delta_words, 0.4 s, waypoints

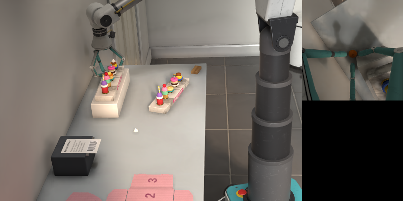R -265 957 1925, 0 100 0, 48 0 -88, 38, tips 0 -25 167, 22 13 167, -22 13 167. Base. Camera 964, -4 49 87, 100 8 0

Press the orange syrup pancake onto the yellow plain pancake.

R left 1 down 27 open 1t500499500i500500500m500500500 B500500500
